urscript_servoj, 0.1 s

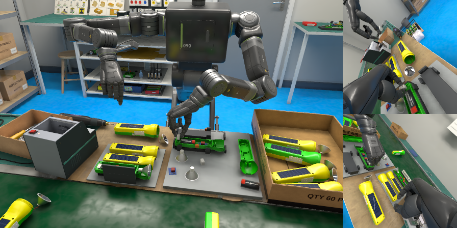R joints 88 73 -81 120 74 -59 26, 462 -267 914, 0 0 -100, 91 42 0, 5, tips 15 33 125, 16 61 126, 6 44 74, -10 40 66, -21 39 60. L joints 55 11 -47 87 60 -77 -45, 511 -45 815, 22 -1 -98, 4 100 0, 0, tips 15 -36 124, 16 -57 125, 7 -45 63, -10 -43 56, -22 -42 51. Torso joints 232. Camera 1252 2 1322, -86 -9 -50, -10 99 1
servoj([1.5330, 1.2740, -1.4061, 2.0989, 1.2898, -1.0295, 0.4541]) # right
rq_move(242) # right
set_thumb([0.015, 0.033, 0.125]) # right
set_index([0.016, 0.061, 0.126]) # right
set_middle([0.006, 0.044, 0.074]) # right
set_ring([-0.010, 0.040, 0.066]) # right
set_little([-0.021, 0.039, 0.060]) # right
servoj([0.9542, 0.1926, -0.8207, 1.5110, 1.0558, -1.3446, -0.7921]) # left
rq_move(255) # left
set_thumb([0.015, -0.036, 0.124]) # left
set_index([0.016, -0.057, 0.125]) # left
set_middle([0.007, -0.045, 0.063]) # left
set_ring([-0.010, -0.043, 0.056]) # left
set_little([-0.022, -0.042, 0.051]) # left
set_torso([0.232])

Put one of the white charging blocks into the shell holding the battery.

rq_move(241) # right
servoj([0.9540, 0.1891, -0.8177, 1.4999, 1.0649, -1.3461, -0.7952]) # left
set_thumb([0.016, -0.043, 0.122]) # left
set_index([0.017, -0.048, 0.123]) # left
set_little([-0.022, -0.042, 0.050]) # left
